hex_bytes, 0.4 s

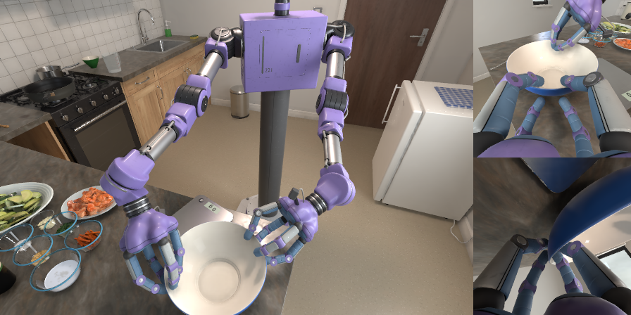R -179 587 282, 35 77 -52, 66 -60 -45, 10, tips 0 -21 178, 8 -2 177, 0 9 177, -18 -1 178. L 36 590 373, -84 33 -43, -54 -66 53, 52, tips 0 37 180, 35 0 179, 0 -35 179, -35 0 179. Camera 1579, -2 61 79, 100 4 0

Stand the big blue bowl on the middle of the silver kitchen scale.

800800800800800800FFF800800800800800800800800800800800800800800800800800800C6E80080D7F87988067F980086A7F486A8007F4
